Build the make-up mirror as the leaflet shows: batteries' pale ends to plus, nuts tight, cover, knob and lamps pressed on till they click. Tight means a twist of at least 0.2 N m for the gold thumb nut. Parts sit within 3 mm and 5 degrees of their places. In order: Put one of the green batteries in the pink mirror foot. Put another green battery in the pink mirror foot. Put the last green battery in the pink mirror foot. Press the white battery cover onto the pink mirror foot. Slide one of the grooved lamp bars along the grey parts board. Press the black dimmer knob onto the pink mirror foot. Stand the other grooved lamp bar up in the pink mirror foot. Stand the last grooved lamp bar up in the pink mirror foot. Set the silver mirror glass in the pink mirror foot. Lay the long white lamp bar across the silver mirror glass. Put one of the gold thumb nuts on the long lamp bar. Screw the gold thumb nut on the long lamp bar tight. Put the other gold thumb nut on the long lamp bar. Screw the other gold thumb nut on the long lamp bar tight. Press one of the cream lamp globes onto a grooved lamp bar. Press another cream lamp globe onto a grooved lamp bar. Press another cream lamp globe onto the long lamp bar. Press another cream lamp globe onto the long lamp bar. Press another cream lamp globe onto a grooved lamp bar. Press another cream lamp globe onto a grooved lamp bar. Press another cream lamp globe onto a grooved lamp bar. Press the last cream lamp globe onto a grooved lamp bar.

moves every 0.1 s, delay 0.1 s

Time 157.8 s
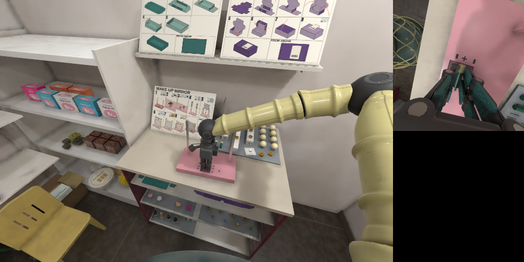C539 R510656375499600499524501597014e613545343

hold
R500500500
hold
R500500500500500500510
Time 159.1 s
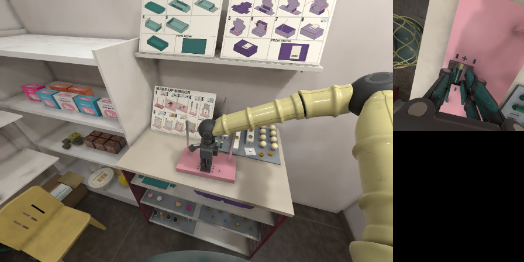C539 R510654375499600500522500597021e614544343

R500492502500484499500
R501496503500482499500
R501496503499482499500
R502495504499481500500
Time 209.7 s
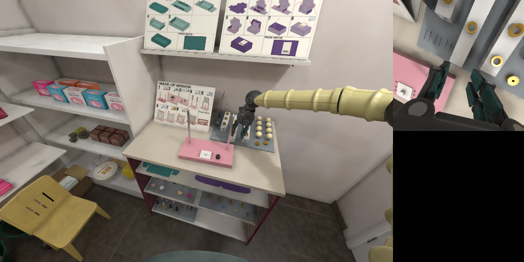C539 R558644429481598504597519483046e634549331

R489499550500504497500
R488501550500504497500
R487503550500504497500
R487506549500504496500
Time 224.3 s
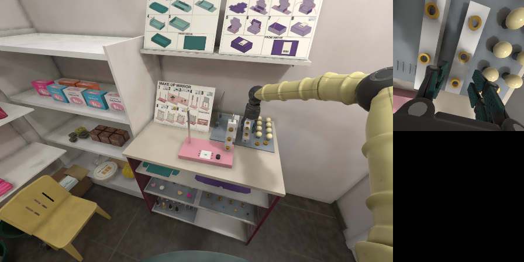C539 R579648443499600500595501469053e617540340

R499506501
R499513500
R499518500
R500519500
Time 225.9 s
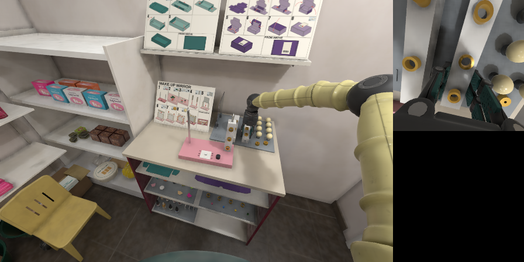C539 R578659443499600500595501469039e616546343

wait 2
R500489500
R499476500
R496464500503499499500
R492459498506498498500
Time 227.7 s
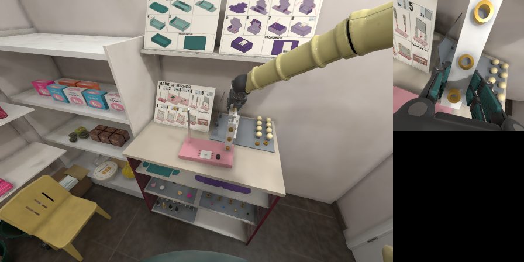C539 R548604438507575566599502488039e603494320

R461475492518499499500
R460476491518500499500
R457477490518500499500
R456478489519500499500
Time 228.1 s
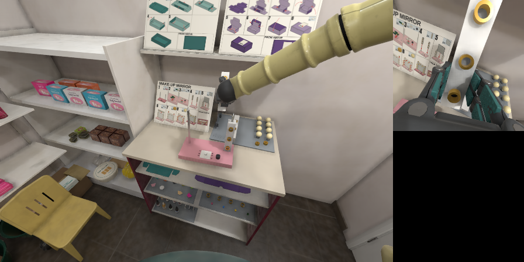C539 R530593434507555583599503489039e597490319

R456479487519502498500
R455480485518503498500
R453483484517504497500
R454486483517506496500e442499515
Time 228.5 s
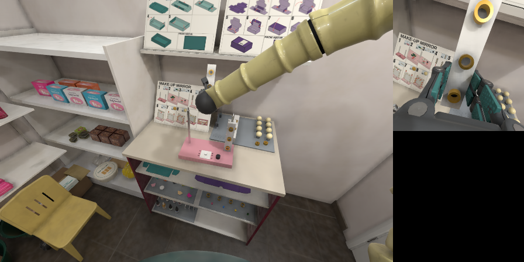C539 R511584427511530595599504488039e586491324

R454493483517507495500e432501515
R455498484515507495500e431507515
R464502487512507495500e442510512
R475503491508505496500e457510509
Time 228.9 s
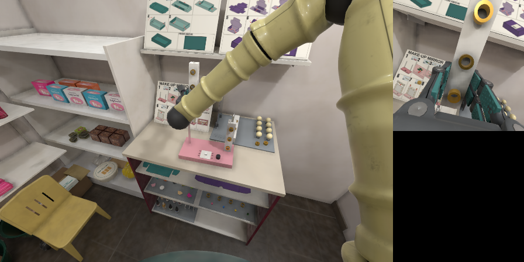C539 R494581421519509598598502480039e560491329

R488502495504503498500
R497501498
R500500500
hold
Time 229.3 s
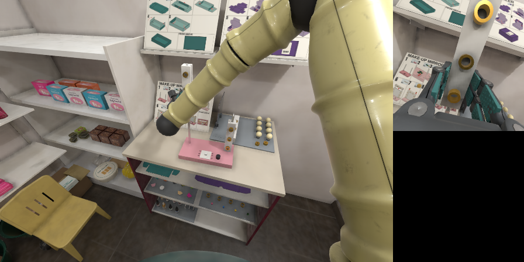C539 R487582419525501597597500475039e549494332

R500499500501500500500
hold
R500503500
R500509500
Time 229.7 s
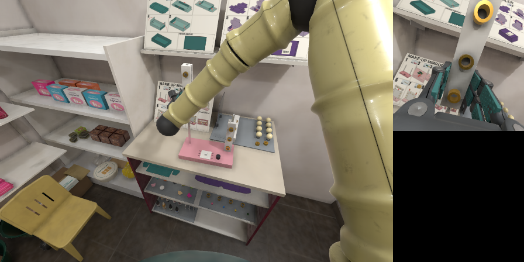C539 R487582419525500597597500475039e549494332

R500514500
R500515500
R500515500
R500517500
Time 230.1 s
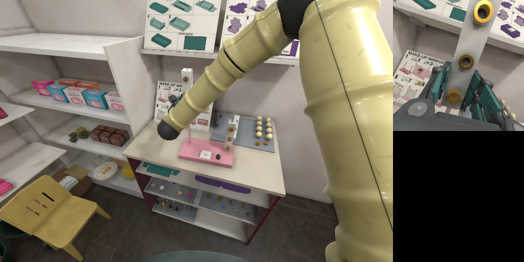C539 R487588419525500597597500475039e547497334

R500523500e491513509
R500533500e488520513
R499541500e487527517
R500545500e489531519
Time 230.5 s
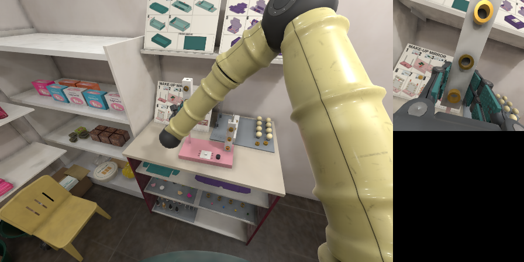C539 R487600419525500597597500475039e544504339

R500544500e488532518
R500545500e487533517
R500544500e488533516
R500545500e489534515
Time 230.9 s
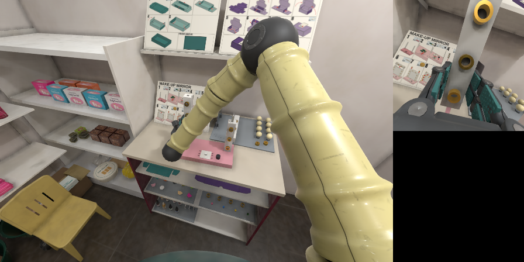C539 R487620419525500597597500475039e538518347

R500544500e490536514
R500544500e500542516
R500539500e511544517
R500532500
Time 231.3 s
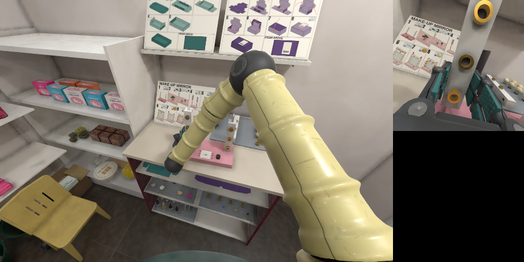C539 R488637419525500597597500475039e535535354

R500520500
R500508500
hold
hold
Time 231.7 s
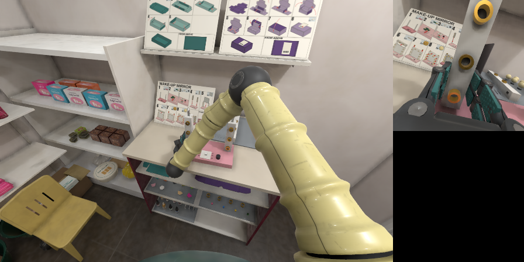C539 R488646419525500597597500475039e537545357

R500502500499500500513
hold
R500500500
hold
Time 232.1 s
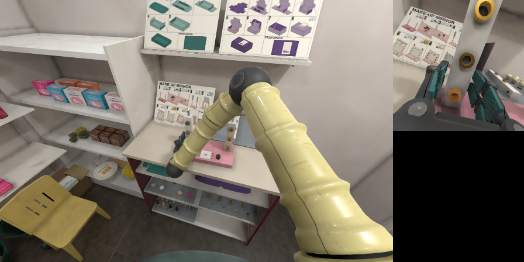C539 R487647419525501597597499475053e536545357

hold
hold
R497500489
R496498478
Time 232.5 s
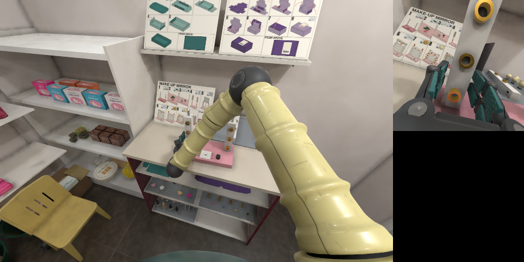C539 R487647419525501597597499475053e537545357

R504490471497499501500
R516481470494498502500e520470493
R529475477491497503500
R536472488489496503479
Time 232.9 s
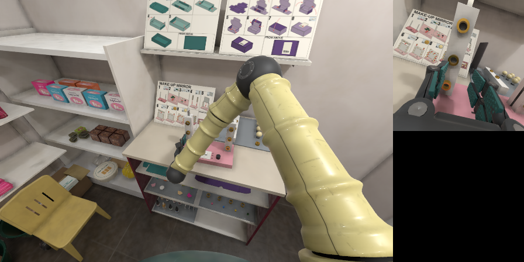C539 R491641406522507597598500478053e540538356

R539472505487497503500
R538473519486497503500e560457477
R534473529486498503500e555461475
R530473533486499503500e549467475
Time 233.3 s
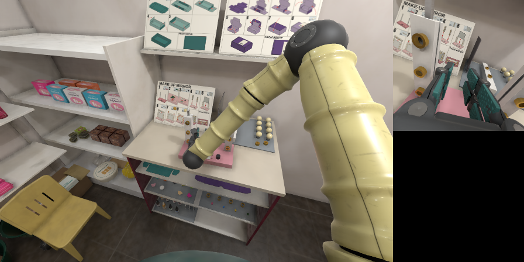C539 R507630410517527595598501482032e564519348

R526472536487500504500e542473476
R524472537487501503500
R522472538486502503500
R520473539487502503500
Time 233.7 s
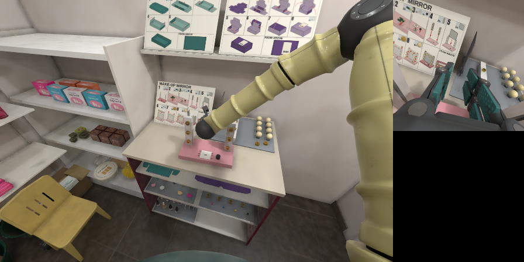C539 R518618426516546587598502481032e582507338

R519476541487502503500
R519480543487502504500
R519484544487502504500
R519490545488503503500
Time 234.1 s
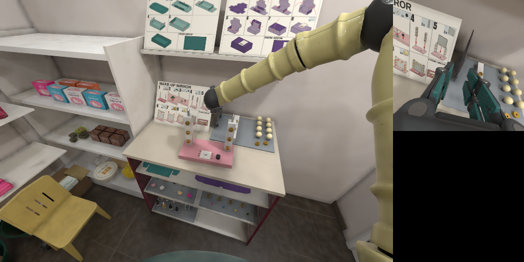C539 R527609444516563576597503478032e588502333

R517496547488503503500
R516500548489503503500
R516503548490502503500
R515505545490502503500
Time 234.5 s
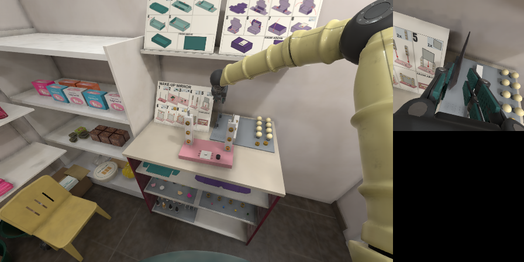C539 R534607465515576563596503473032e587509338

R512506535492502502500
R508505525495502501500
R503502512
R500500503500500500500
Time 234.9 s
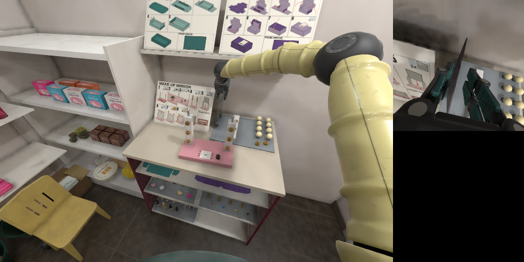C539 R539609480514583554595503470032e585524347

R500499499
hold
hold
hold
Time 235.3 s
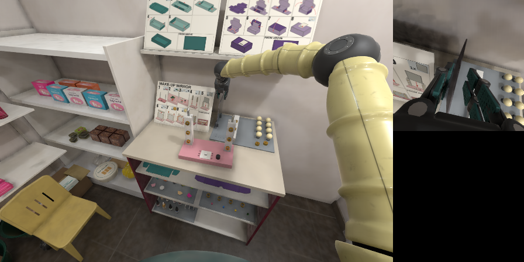C539 R539609480514583554595503470032e585525348

R499500499
hold
hold
hold
R501506504500500500484
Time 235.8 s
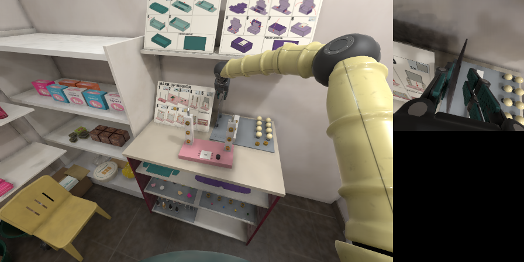C539 R539609480514583554595503470032e585525348

R502513508
R502518511
R503517512
R502516510
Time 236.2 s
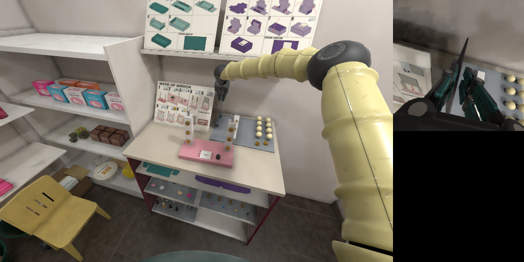C539 R539614483514583554595503470016e583530350

R502512508
R501508504
hold
hold
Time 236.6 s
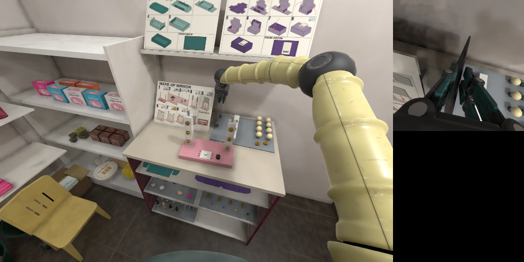C539 R540619486514583554595503470016e582535352

R499499500500500500484
hold
hold
hold
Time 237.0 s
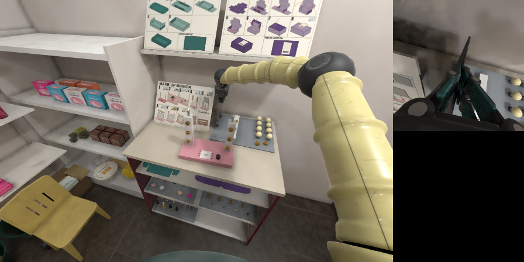C539 R540619487514583554595503470004e582535352

hold
hold
R500488500
R500477497
R496469485
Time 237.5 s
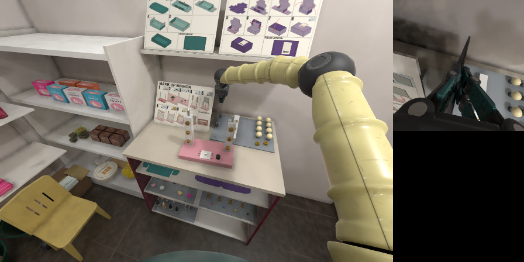C539 R540619487514583554595503470004e582535352

R491470471
R487474461501502500500
R487481458500506500500
R490488469500511500500
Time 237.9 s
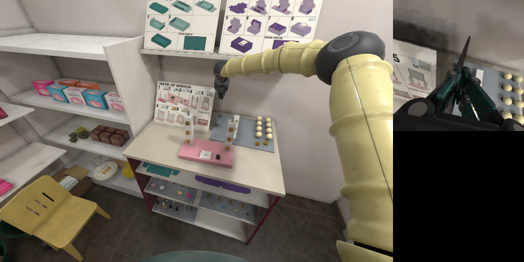C539 R537607476514583555595504469004e586522346

R493491483500516500500
R495493489500518500500
R495492489501519500500
R495489488502519500500e474488498
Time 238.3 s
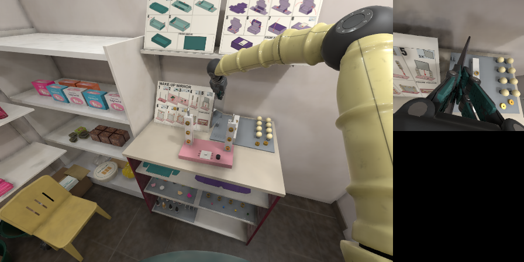C539 R534603466525583550587504450004e580513342

R494487487502519500500
R493486486501519500500
R493485486501519500500
R493482485501519500500
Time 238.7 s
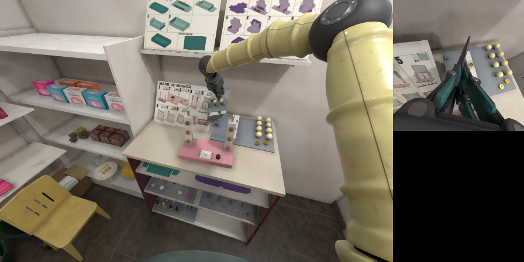C539 R532598461538582543569506428004e571509341

R492480482501519501500
R491477481501519501500
R491474480501519500500
R490472478501519500500
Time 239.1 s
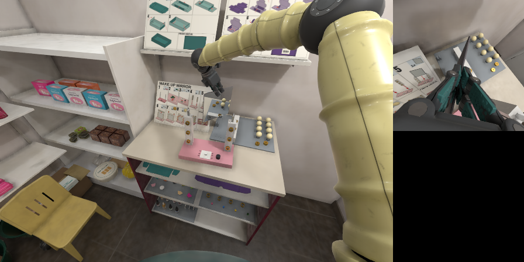C539 R529590453548582531546507411004e563504340

R489470475501519501500
R489466472500519501500
R489464469499519501500
R487464466498519501500
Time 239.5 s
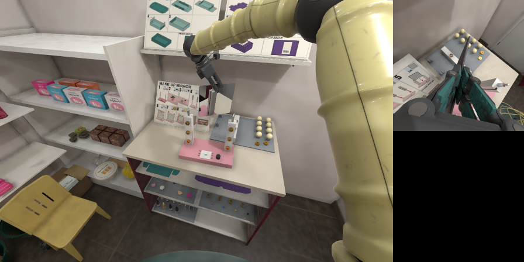C539 R525578443554582518519508402004e557498335

R486466462498519501500
R486472459497518500500
R486480458495517500500
R488490464495514501500
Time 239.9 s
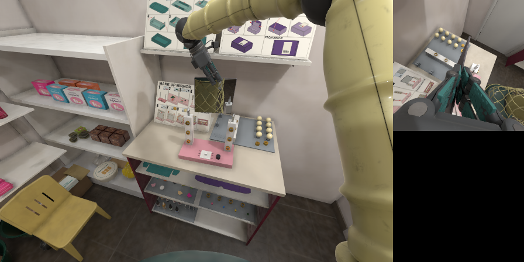C539 R520566429555584502495506400004e553491329

R491497474496511501500
R495499486498506500500
hold
hold
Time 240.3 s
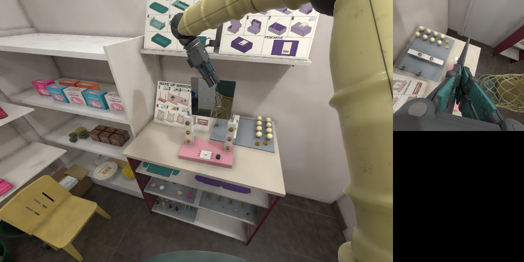C539 R516562415553584487477500403004e552488327

hold
R499504500
R499509500
R499512500
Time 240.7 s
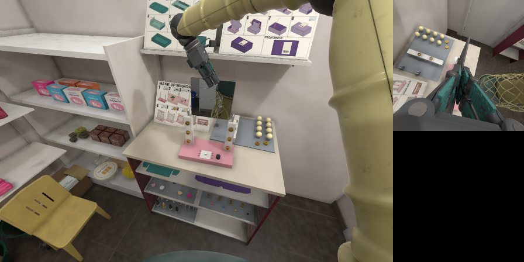C539 R515563415553584487476500403004e552488327

R499515500
R499525499
R500536499
R500544500
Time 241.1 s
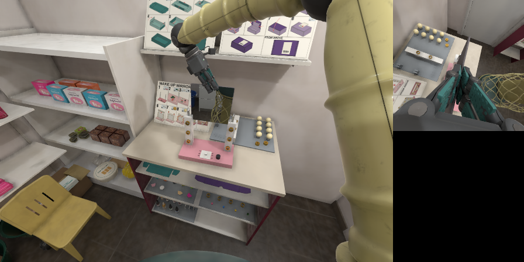C539 R515571415553583487476500403004e552491329

R500545500
R499545500
R499544499501500500500
R500545499
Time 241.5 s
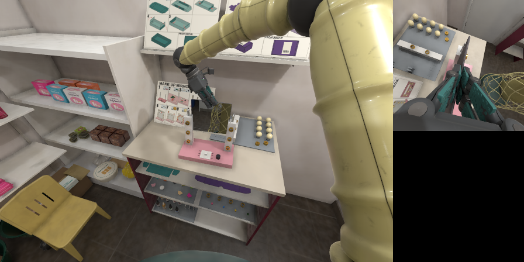C539 R515591415554583487476500403004e552497335

R500544500
R500537500
R499526499
R499513499
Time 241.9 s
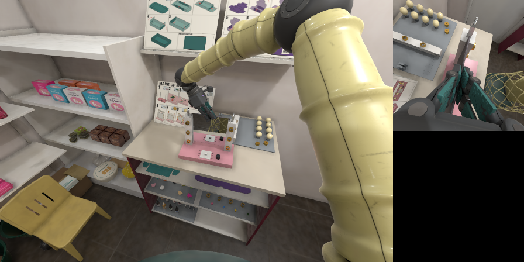C539 R515611415554583487476500403004e550505340

hold
hold
hold
R500501500500500500512
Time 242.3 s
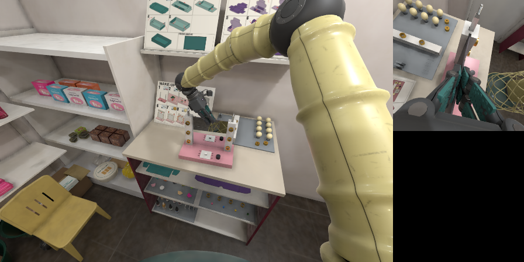C539 R515614415554583487476501403004e550506341

hold
hold
hold
hold
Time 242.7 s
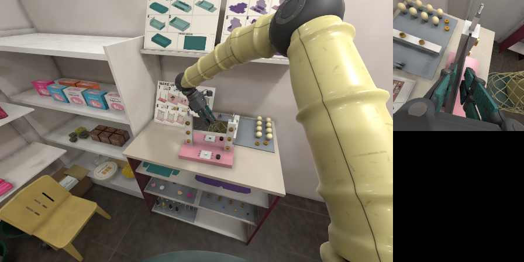C539 R515614415554583487476501403018e550507341

hold
hold
R496488501
R493476502
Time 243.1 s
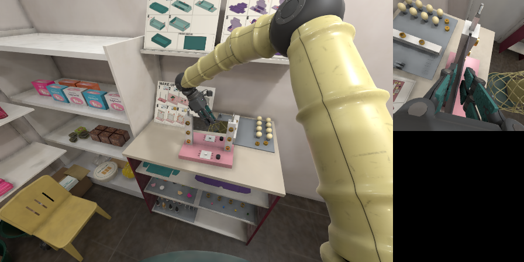C539 R515614415554583487476501403018e550507341

R492471502499496501500
R494474503498491503500
R499482506497487505500
R504490508497484506500
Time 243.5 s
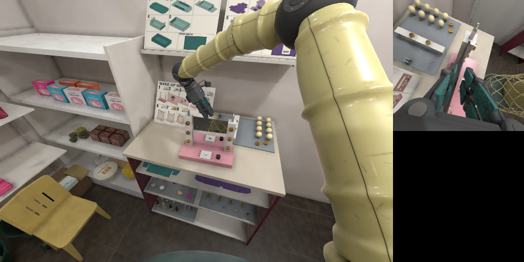C539 R513602417552585491485498401018e550502339

R508495511497483506500
R511497514496483506530
R515501519496483506500
R518506522496482506500
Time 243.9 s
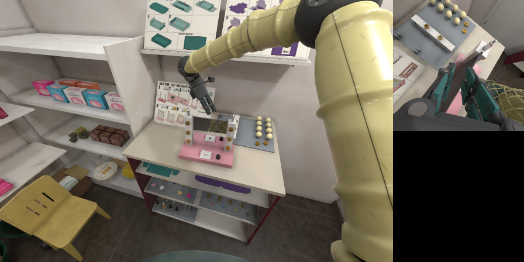C539 R516600422545589498511492401034e559502338

R521513523496482507500
R523518523496483507500
R524522523496483507500
R525526523496483507500
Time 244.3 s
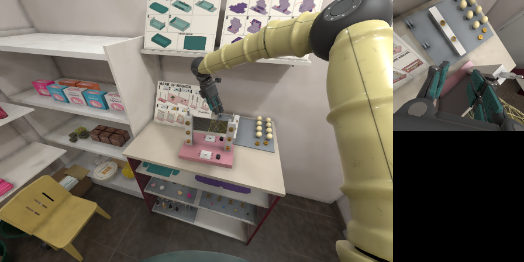C539 R524605431537593503535489407048e571508341

R526528522496483507500
R527528522496483507500
R526529522496483507500
R526530521496483508500
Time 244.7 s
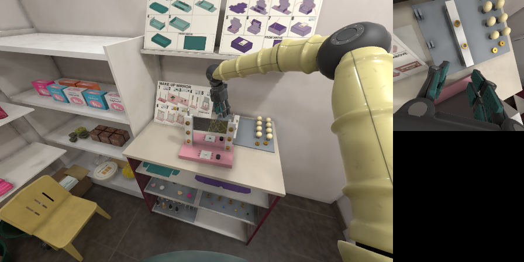C539 R537618442525597505561488422048e583520345

R527530521497483508500
R529530520497483507500
R529530520497483507500
R528529520497483507500
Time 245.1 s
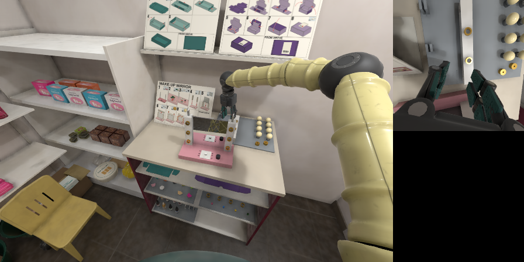C539 R549631452513599504581492441048e594535349

R528529520497483507500
R527528519497484507500
R522523515498487506500
R516516510499491504500
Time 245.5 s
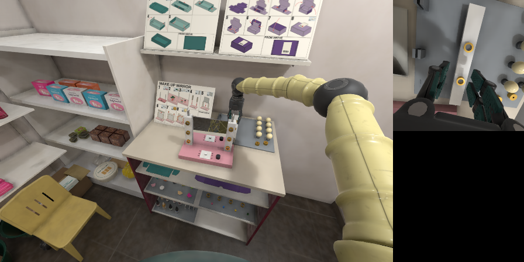C539 R561644460502600500593499463048e599551351

R507507505500495502500
hold
R499499500
hold
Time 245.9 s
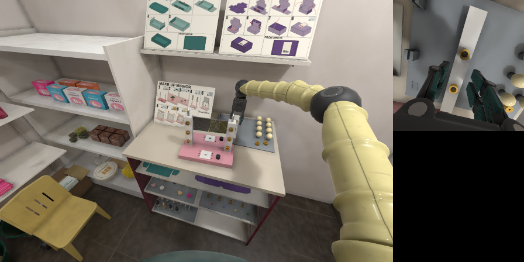C539 R564647462499600500595501469048e600557352

R500501500
R499509500
R499518500
R499522500
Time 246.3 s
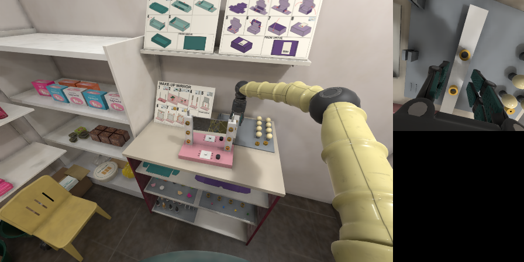C539 R564649463499600500595501469048e600558353

R500521500
R500512499501500499500
R500503499
hold
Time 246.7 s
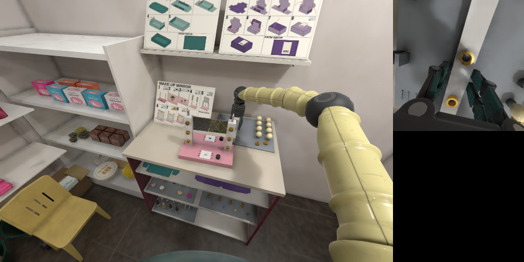C539 R564657462500600501595501469048e599562353

R500499500500500500460
R500500500500500500460
R499500500500500500460
R499499500500500500464
